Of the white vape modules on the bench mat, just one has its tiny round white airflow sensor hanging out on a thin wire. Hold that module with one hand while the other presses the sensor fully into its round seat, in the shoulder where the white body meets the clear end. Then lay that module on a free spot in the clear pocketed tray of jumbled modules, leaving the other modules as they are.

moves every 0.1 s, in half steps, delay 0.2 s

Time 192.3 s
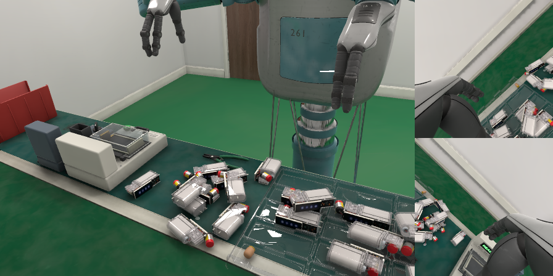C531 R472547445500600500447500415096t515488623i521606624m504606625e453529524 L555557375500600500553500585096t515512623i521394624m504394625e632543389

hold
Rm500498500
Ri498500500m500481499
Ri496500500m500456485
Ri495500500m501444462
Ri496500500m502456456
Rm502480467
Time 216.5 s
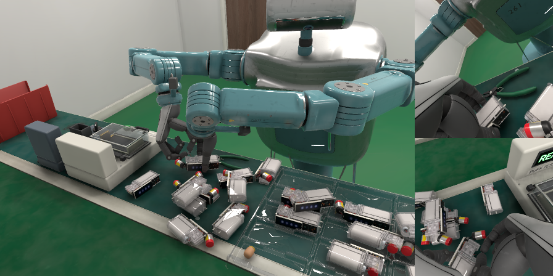C531 R479610417565568466424561477000t518536606i519555608m507544568e440573507 L488613412483598497504497400035t515478624i520427625m503428624e563574390

R497486518501500502500 L495492515495500535500
R497488518 L495494515495500535500
R496492516501500502500 L495498515495500535500
R496496516502500503500 L495500515494500536500
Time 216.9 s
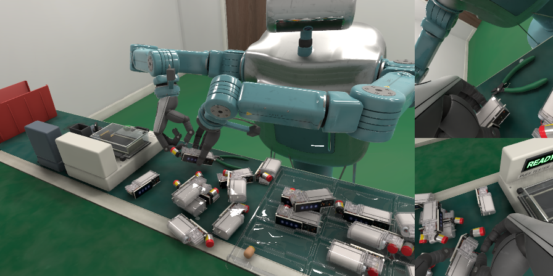C531 R478606421564569467423560478000t518536606i519555608m507544568e441572510 L485611415458590493505494400035t515478624i520427625m503428624e572573382

R497500515 L496506514494500536500
R497504515 L496510514495500535500
R499510514 L499514510496500533500e531520482
R502514511 L501518509497500530500e528518484
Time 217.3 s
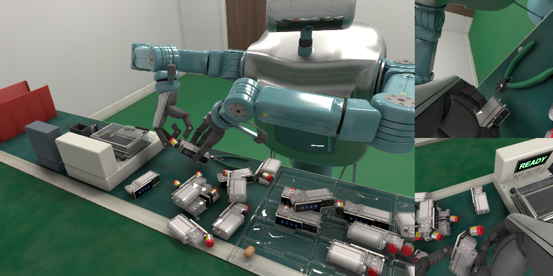C531 R477605424563571467422559478000t518536606i519555608m507544568e441572513 L483610418438578489507492401035t515478624i520427625m503428624e580577376

R503510505 L501512506498502517500
hold
L500498500500500500500
R500500500
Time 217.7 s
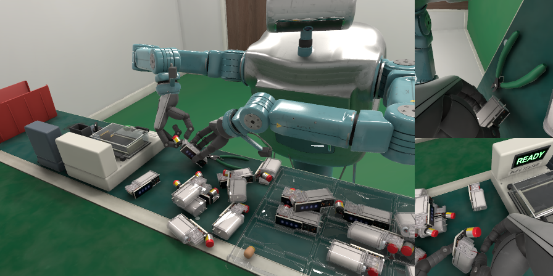C531 R477608427563571468422559479000t518536606i519555608m507544568e441573516 L482613420422561487509491401035t515478624i520427625m503428624e585581373

Lt504459483i500528491
hold
hold
R503502494
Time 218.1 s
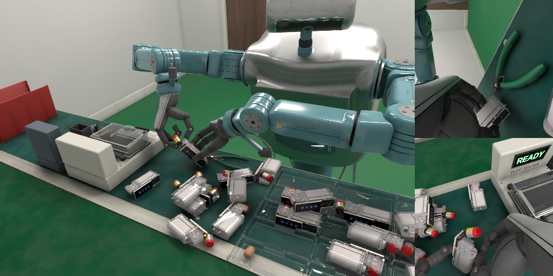C531 R477608427563571467422559479000t518536606i519555608m507544568e441573516 L482613420422561487509491401035t515478624i521427625m503428624e585581373

R506504487
R506504487
R504502491
R502502492
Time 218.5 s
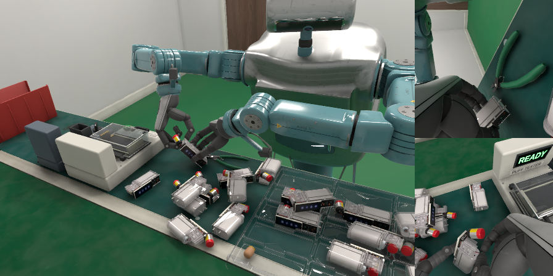C531 R477608426563571467422559479000t518536606i519555608m507544568e441573514 L482613420422561487509491401035t514477624i522427625m504427625e585581373

R500502493
R501500495
R502500496
R502502496
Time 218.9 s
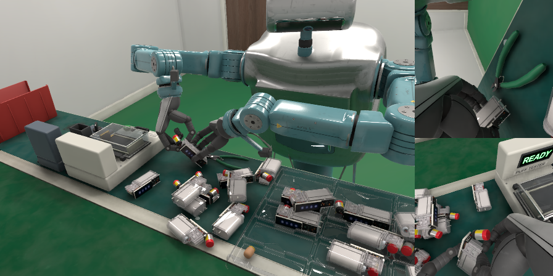C531 R478609424563571467422559479000t517536606i519555608m507544568e441573512 L482613420422561487509491401035t514478624i522427625m504428625e585581373

hold
R503502501
hold
hold
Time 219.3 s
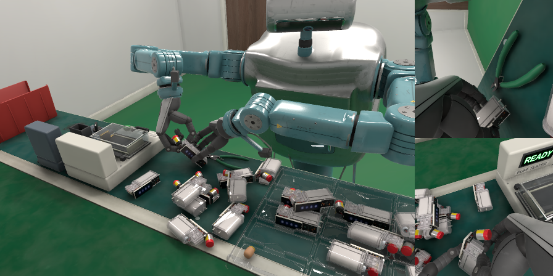C531 R478609423563571467422559478000t517536606i519555608m507544568e441573511 L482613420422561487509491401035t514478624i522427625m504428625e585581373

R500502500t502503499i500497498 L500500500
Ri500496498m500500499 Lt506459483m501513496
hold
Rt501502499i500497499
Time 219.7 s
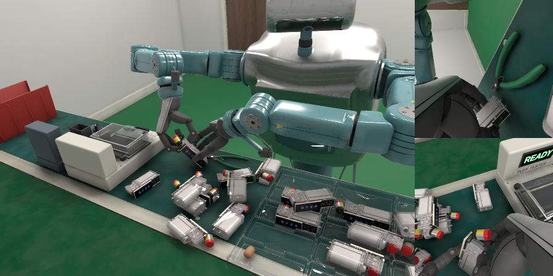C531 R479609424563571467422559478000t517536606i519555608m507544568e441573512 L483613420422561487509491401035t514478624i522427625m504428625e585581373

R502502499
Rm500500501
R503502501
hold
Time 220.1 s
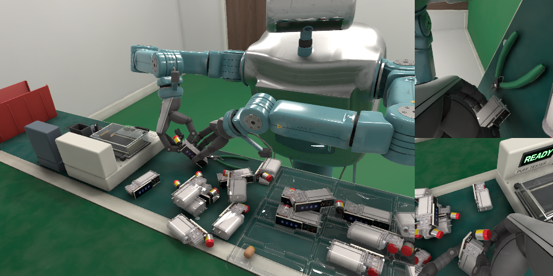C531 R479609424563571467422559478000t518535606i519555608m507544567e441573512 L483613420422561487509491401035t515478624i522427625m504428625e585581373

hold
hold
Rt500501500i500499500
Rt499500500i500499500
Rt500499500i500501500
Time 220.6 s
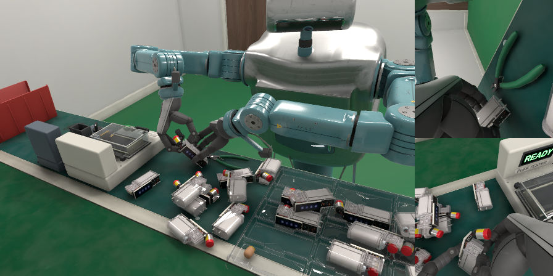C531 R479609424563571467422559479000t518535606i519555608m507544568e441573512 L483613420422561487509491401035t515478624i522427625m505428625e585581373

Rt500498500i500502500
Rt500497501i499503500
Rt500496501i499504500
Rt500495501
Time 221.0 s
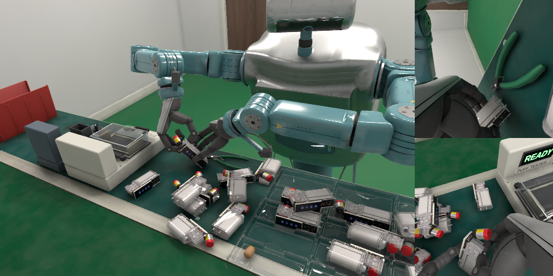C531 R479609424563571467422559479000t518535606i519556608m507544568e441573512 L483613420422561487509491401035t515478624i522427625m505428625e585581373

Rt500495501
Rt500498500i500503500m500500502
Rt500502500m500499504
R498498501m500499505
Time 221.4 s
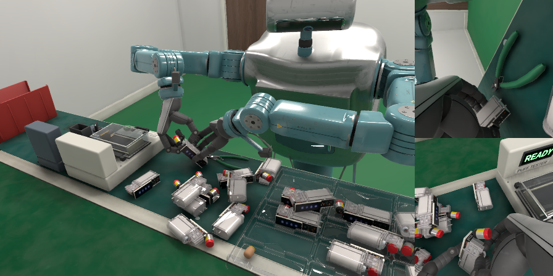C531 R479609424563571468422559479007t518530607i518560608m507544568e441573511 L483613420422561487509491401035t515478624i522427625m505428625e585581373

R494492506
R491490508501496506500m499500503 Lt506459483
R492492507505490513500
R496496505508486518500 L500500500
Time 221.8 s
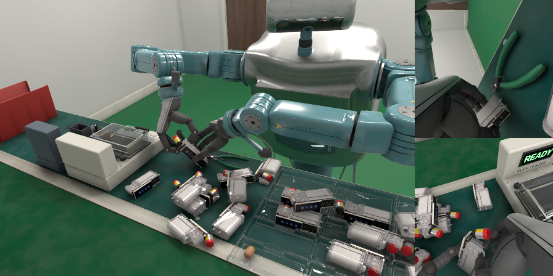C531 R478609424563571468422559479006t518531607i518562608m507543573e441573512 L483613420422561487509491401035t515478624i522427625m505428625e585581373

R498498504509484523500
R499498503511482523500i500500499
R500498500513480522500
R500498500518482519500
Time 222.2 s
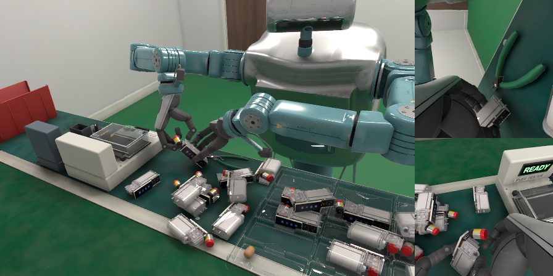C531 R477608426556580477417550474006t518532607i518562608m506543574e441571509 L483613420422561487509491401035t515478624i522427625m505428625e585581373

R500498500523484515500
R502498499526486513500e508474454
R499500498527486510500
R499500498521490508500
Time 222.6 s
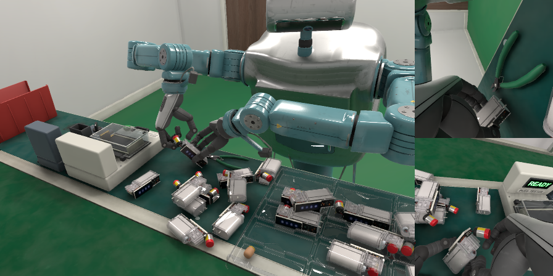C531 R476608427546589495415542468006t518532607i518562608m506543574e442567501 L483613420422561487509491401035t515478624i522427625m505428625e585581373

R500500500
R500498500503498501500
hold
Rt500505500i500495500
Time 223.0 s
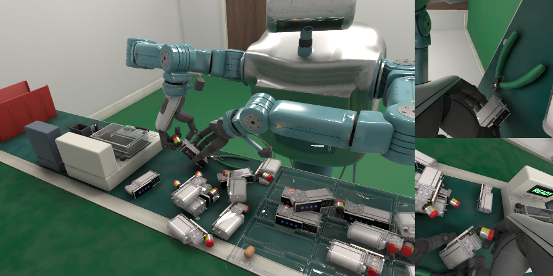C531 R476608427540591511415541469006t518532607i518562608m506543574e443563494 L483613420422561487509491401035t515478624i522427625m505428625e585581373

hold
hold
Ri501495500
Ri501495500
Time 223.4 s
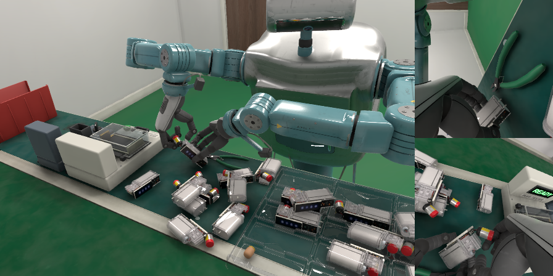C531 R476608427540591511415542468001t518535607i518559608m506543574e443563493 L483613420422561487509491401035t515478624i522427625m505428625e585581373

Rt500501500
Rt500502500i500495500
Rt500503500
Rt500504500
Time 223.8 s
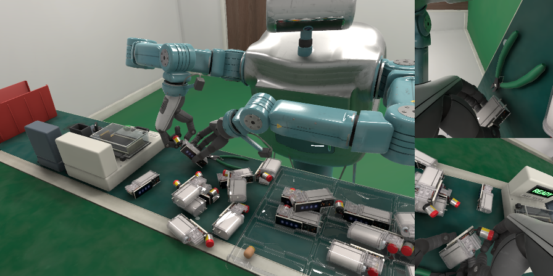C531 R476608427540591511415542468000t518537607i519554608m506543574e443563494 L483613420422561487509491401035t515478624i522427625m505428625e585581373

Rt500504500
Rt500501499i500498499
Rt500502498i501497498m500500498
Rm500500497
R503500498
R508500493m500500497
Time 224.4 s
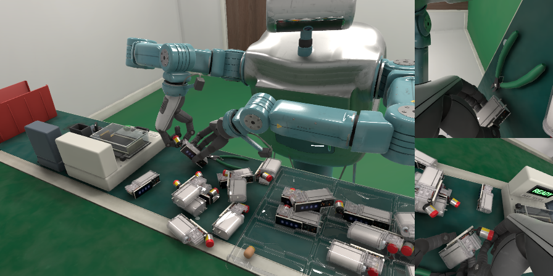C531 R476608427540591511415542468000t517540607i519552608m506543574e443564494 L483613420422561487509491401035t515478624i522427625m505428625e585581373

R507500489 Lt507459482i498528491
R505502488m500500498
R502502492m500501498
R502504496i500497498
